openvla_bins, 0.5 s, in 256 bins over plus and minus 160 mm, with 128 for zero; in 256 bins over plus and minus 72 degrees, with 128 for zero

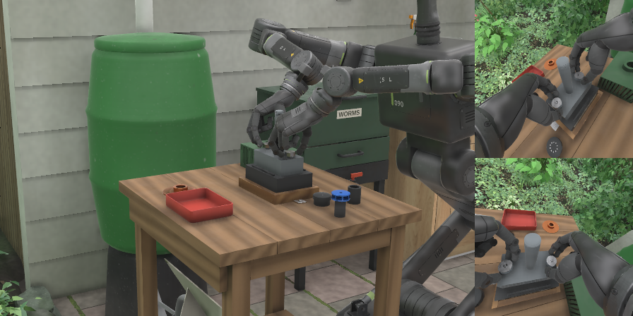R 79 -41 1699, 0 100 -9, -100 0 -1, 29, tips 15 25 125, 24 68 125, 6 69 125, -10 42 59, -22 41 54. L 128 -19 1614, -1 82 57, 100 -1 2, 29, tips 15 -25 124, 24 -69 125, 6 -69 125, -10 -41 65, -22 -39 59. Base. Camera 519, 1 -97 -26

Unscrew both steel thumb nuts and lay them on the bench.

129 128 127 128 179 142 78 128 128 128 128 128 128 128 128 128 128 128 130 129 127 130 128 128 128 128 179 142 77 128 128 128 128 128 128 128 128 128 128 128 129 128 128 128 128 128 128
